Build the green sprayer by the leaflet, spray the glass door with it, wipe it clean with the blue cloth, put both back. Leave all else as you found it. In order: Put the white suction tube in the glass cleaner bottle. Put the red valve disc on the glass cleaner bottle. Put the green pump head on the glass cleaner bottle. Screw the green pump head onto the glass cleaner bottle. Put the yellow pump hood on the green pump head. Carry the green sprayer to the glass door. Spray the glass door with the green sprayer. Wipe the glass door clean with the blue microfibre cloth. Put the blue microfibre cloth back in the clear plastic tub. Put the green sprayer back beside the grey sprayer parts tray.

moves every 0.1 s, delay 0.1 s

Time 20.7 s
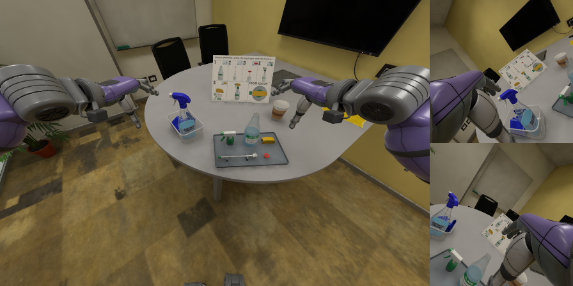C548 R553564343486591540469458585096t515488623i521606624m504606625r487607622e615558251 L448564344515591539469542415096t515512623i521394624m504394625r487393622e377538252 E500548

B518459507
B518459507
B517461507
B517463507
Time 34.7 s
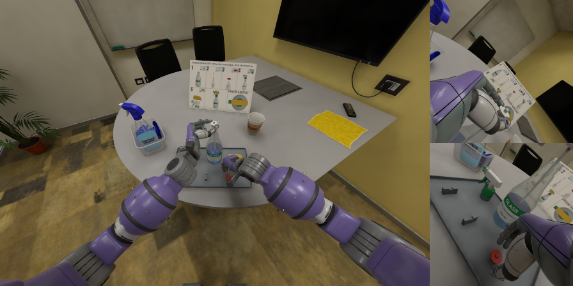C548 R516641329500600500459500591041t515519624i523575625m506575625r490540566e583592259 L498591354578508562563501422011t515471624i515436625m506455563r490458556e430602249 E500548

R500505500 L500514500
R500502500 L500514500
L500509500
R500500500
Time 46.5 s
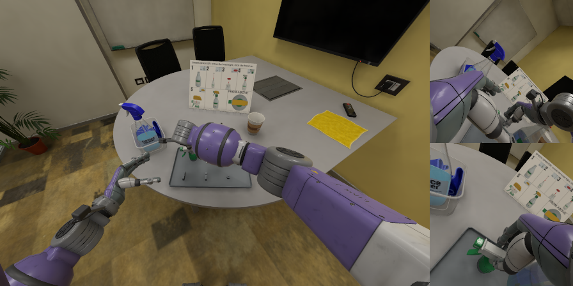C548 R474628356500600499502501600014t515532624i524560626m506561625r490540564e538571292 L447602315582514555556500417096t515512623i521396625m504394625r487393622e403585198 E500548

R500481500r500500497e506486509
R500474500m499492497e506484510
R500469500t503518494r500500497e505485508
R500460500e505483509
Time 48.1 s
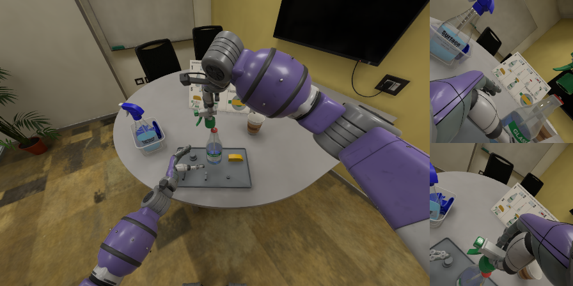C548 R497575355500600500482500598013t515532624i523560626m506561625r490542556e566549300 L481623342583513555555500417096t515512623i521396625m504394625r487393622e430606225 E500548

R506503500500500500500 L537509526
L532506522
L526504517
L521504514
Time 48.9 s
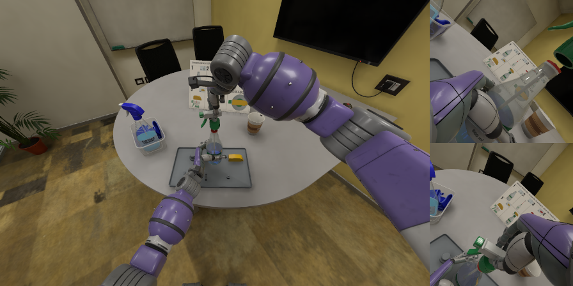C548 R500576355500600500481500598013t515532624i523560626m506561625r490542556e570550298 L502627356582514555556500417096t515512623i521396625m504394625r487393622e455607240 E500548

hold
hold
Lt500493501i500502500m500503500r500503500
Lt500491501i500504500m500505500r500505500
Lt500492501i500503500m500505500r500505500
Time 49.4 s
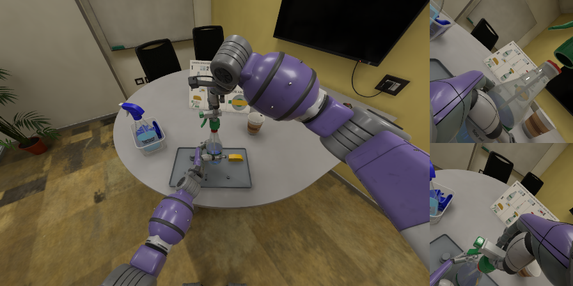C548 R500576355500600500481500598013t515532624i523560626m506561625r490542556e570550298 L502627356582514555556500417096t515510624i521398625m504394625r487394622e455607240 E500548

Lt500494500i500495499m500505500r500505500
Lt500495500m500505500r500505500
Lt500495500m500505500r500505500
Lt500494500m500505500r500505500
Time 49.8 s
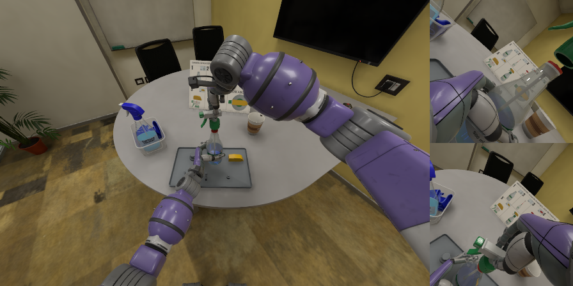C548 R500576355500600500481500598013t515532624i523560626m506561625r490542556e570550298 L502627356582514555556500417085t515500624i521400626m504401625r487401622e455607240 E500548

Lt500494500m500505500r500505500
Lt500494500m500505500r500505500
Lt500495500m500505500r500505500
Lt500501500m500505500r500505500
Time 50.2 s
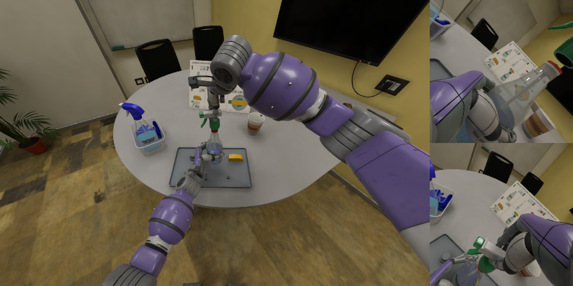C548 R500576355500600500481500598013t515532624i523560626m506561625r490542556e570550298 L502627356582514555556500417076t515494624i521398625m504408625r487407621e455607240 E500548

Lt500501500m500505500r500505500
Lm500505500r500505500
Lm500505500r500500501
L500500500m500500499r500498500
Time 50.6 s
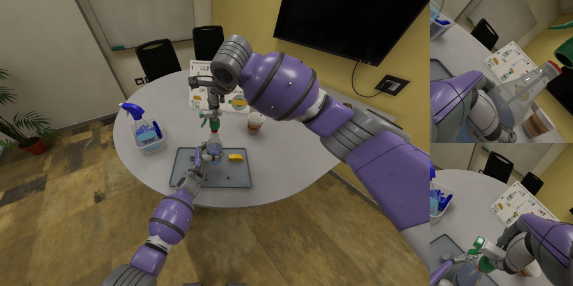C548 R500576355500600500481500598013t515532624i523560626m506561625r490542556e570550298 L502627356582514555556500417074t515495624i521398625m504413625r487412622e455607240 E500548

Lt500489500i500504501m500502500
Lt501479499i500510502m500505499r500501500
Lt501472497i500513503m500508499r500503500
Li500511502m500509499r500504500
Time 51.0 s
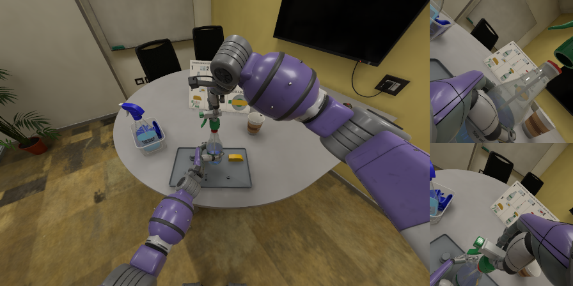C548 R500576355500600500481500598013t515532624i523560626m506561625r490542556e570551298 L502627356582514555556500417069t515492624i521403627m504414625r487411622e455607240 E500548

Lr500502500
Lt501473496
Li500509501m500509499r500504500
hold
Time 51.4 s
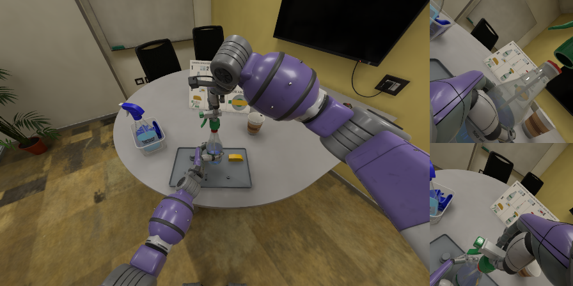C548 R500576355500600500481500598013t515532624i523560626m506561625r490542556e570550298 L502627356582514555556500417066t515491624i521406627m504414625r487412622e455607240 E500548

hold
Lt501473496i500509501m500511499r500504500
R499502500
R498507500
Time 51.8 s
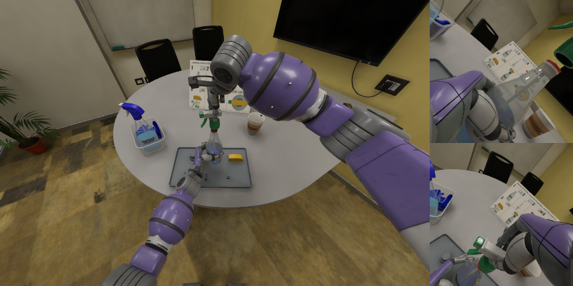C548 R500576355500600500481500598013t515532624i523560626m506561625r490542556e570550298 L502627356582514555556500417065t515490624i520407627m504414625r487412622e455607240 E500548

R498510499
R499510499
R500509500
R500509500
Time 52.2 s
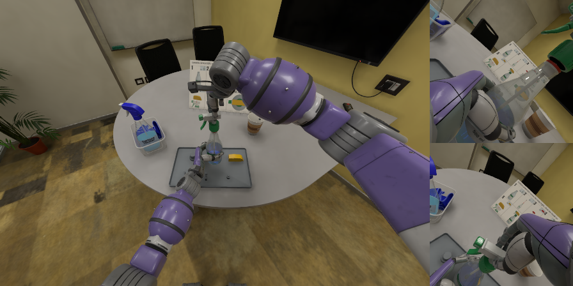C548 R500579354500600500481500598013t515532624i523560626m506561625r490542556e569552298 L502627356582514555556500417064t515490624i520408627m504414625r487412622e455607240 E500548

R500508500
R500508500
R501508500
R501511499t504518494i499491497r500501500
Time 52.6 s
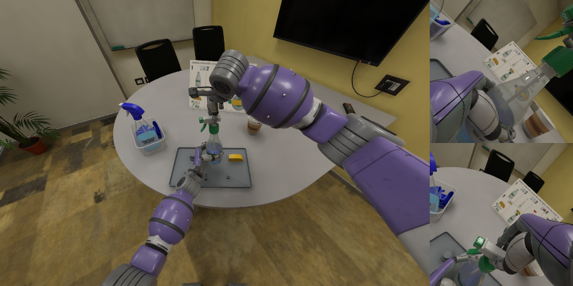C548 R500582355500600500481500598013t515532624i523560625m506561625r490542556e570554297 L502627356582514555556500417064t515490624i520408627m504414625r487412622e455607240 E500548

R501512499
hold
Rt501519494
hold
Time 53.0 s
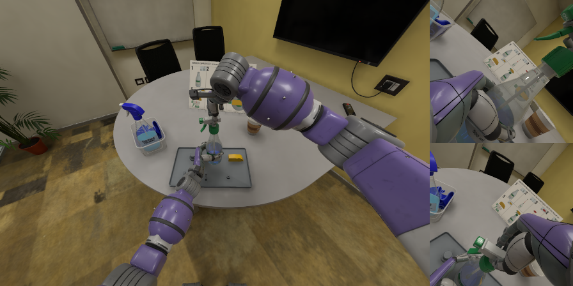C548 R500583355499600501481499598013t516531624i524559625m506559624r490543556e570555297 L502627356582514555556500417064t515490624i520407627m504413625r487412622e455607241 E500548

hold
R501507501
R501504501
R501501501
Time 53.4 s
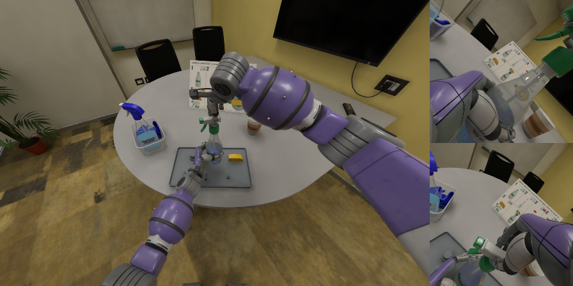C548 R500582355500600500481499598013t515531624i524559625m506560624r490543556e570554297 L502627356582514555556500417064t515490624i520407627m504414625r487412622e455607241 E500548

R501498501
hold
hold
hold
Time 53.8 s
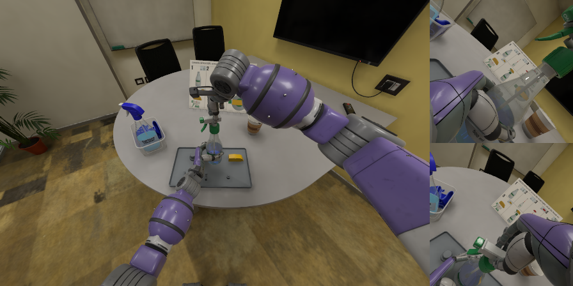C548 R500582354500600500482500598013t515532624i524559625m506560625r490543556e570554297 L502627356582514555556500417064t515490624i520407627m504414625r487412622e455607240 E500548

R500499501499499501500
R500499502498499501500
R500499503497500501500
R500499503497500501500
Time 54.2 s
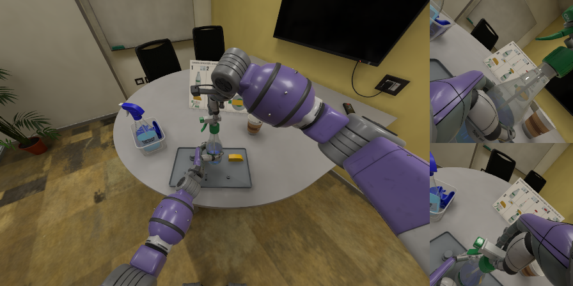C548 R500582355499600498481502598013t515532624i524559625m506560625r490543556e570554297 L502627356582514555556500417064t515490624i520407627m504414625r487412622e455607240 E500548

R500500503
R500502501
R500504500
R500505500
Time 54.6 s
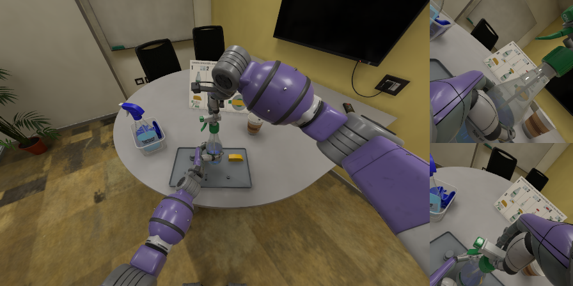C548 R500582356498600496481504598013t515532624i524559625m506560625r490543556e569553298 L502627356582514555556500417064t515490624i520407627m504414625r487412622e455607240 E500548

hold
hold
hold
R500502500
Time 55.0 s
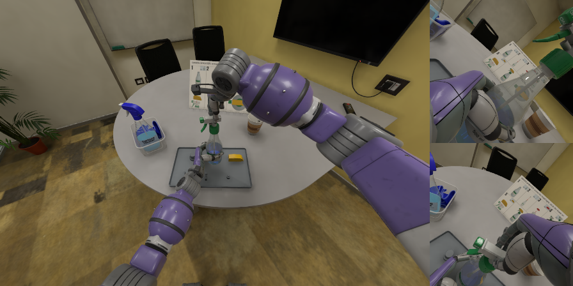C548 R500583356498600496481504598013t515532624i524559625m506560625r490543556e569554297 L502627356582514555556500417064t515490624i520407627m504414625r487412622e455607240 E500548

R500505500t502518494i498490497m499492496
R500506499
R500505499
hold
